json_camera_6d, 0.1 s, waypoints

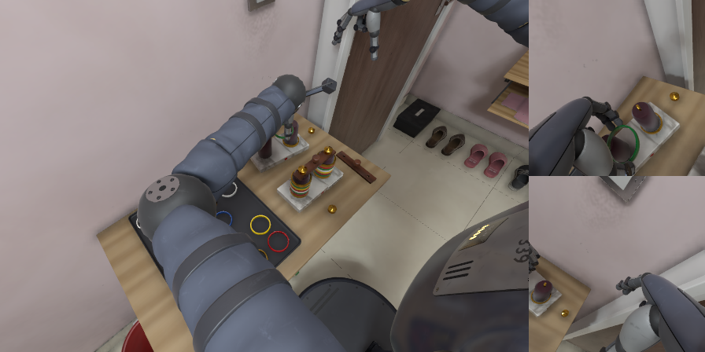R 236 -336 619, 3 57 82, -65 -61 45, 96, tips 15 -12 123, 24 105 124, 6 106 125, -10 40 66, -22 39 60. L 55 -141 696, 13 55 82, 29 77 -56, 53, tips 15 -10 124, 24 -78 125, 7 -79 125, -10 -41 60, -21 -41 54. Base. Camera 645, -3 -57 -82
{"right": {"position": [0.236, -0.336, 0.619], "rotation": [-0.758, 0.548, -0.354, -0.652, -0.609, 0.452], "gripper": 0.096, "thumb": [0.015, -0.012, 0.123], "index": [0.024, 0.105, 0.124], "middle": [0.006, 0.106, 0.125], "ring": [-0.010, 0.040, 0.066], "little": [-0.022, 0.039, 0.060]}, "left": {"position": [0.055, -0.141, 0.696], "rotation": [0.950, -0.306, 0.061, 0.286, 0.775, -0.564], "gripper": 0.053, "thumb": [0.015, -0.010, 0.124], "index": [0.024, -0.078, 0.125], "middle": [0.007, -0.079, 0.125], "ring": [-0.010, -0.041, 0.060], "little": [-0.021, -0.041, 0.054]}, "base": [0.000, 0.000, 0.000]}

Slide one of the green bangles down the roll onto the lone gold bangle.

{"right": {"position": [0.235, -0.336, 0.619], "rotation": [-0.758, 0.548, -0.354, -0.652, -0.609, 0.452], "gripper": 0.096, "thumb": [0.015, -0.012, 0.123], "index": [0.024, 0.105, 0.124], "middle": [0.005, 0.106, 0.125], "ring": [-0.010, 0.039, 0.067], "little": [-0.021, 0.039, 0.060]}, "left": {"position": [0.066, -0.163, 0.709], "rotation": [0.949, -0.304, 0.084, 0.298, 0.778, -0.554], "gripper": 0.039, "thumb": [0.016, -0.016, 0.125], "index": [0.024, -0.075, 0.125], "middle": [0.007, -0.077, 0.125], "ring": [-0.010, -0.041, 0.060], "little": [-0.021, -0.040, 0.055]}, "base": [0.000, 0.000, 0.000]}
